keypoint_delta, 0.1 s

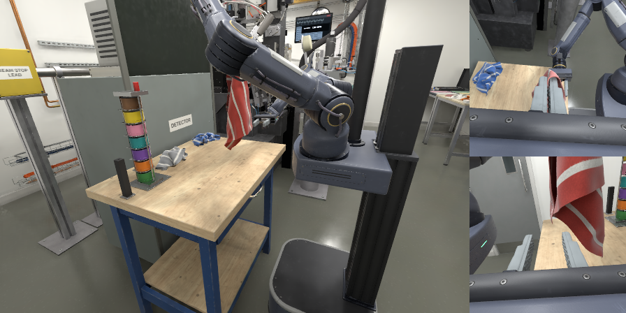R 113 250 1043, -40 4 -91, -91 6 41, 40. L -8 -81 962, 36 57 74, 90 0 -44, 2. Base. Camera 1247, -1 37 93, 100 3 0

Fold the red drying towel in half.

R481501486497502504530497484 L499500500497500502505500498 B500500500
